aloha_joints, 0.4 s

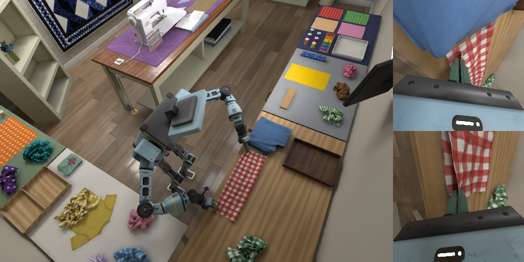R joints 93 63 -83 116 -144 48 -35, 576 -273 23, 69 18 -70, 68 19 71, 2. L joints 104 59 -92 105 63 -36 112, 599 242 24, 56 -39 -73, 60 -42 68, 2. Torso joints 374. Base. Camera 768 -647 1576, -33 46 -82, 87 49 -8
[1.812, 1.034, -1.609, 1.835, 1.097, -0.625, 1.951, 0.02, 1.629, 1.104, -1.451, 2.021, -2.517, 0.839, -0.610, 0.02, 0.374, 0.000, 0.000, 0.000]

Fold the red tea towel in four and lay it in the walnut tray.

[1.818, 1.028, -1.608, 1.820, 1.119, -0.628, 1.932, 0.02, 1.633, 1.101, -1.450, 2.018, -2.512, 0.841, -0.615, 0.01, 0.374, 0.000, 0.000, 0.000]
